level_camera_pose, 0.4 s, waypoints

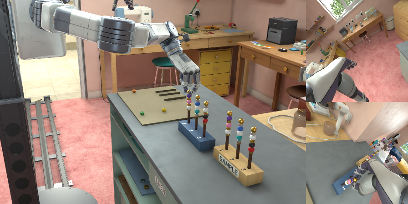R 132 418 1167, 0 100 0, 72 0 -69, 11, tips 15 35 124, 24 61 126, 6 61 125, -10 40 65, -22 39 59. L -163 206 1893, 0 100 0, -79 0 -61, 96, tips 15 12 123, 21 -106 124, 4 -106 125, -13 -107 122, -28 -104 102. Base. Camera 591, 0 37 93, 100 0 0
R533605542500600500572500431011t500500500i500500500m500500500r500500500l500500500 L459552723500600500421500439096t500500500i500500500m500500500r500500500l500500500 B500500500

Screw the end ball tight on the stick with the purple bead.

R533605541500600500572500431000t500506499i500496499m500496499r500500499
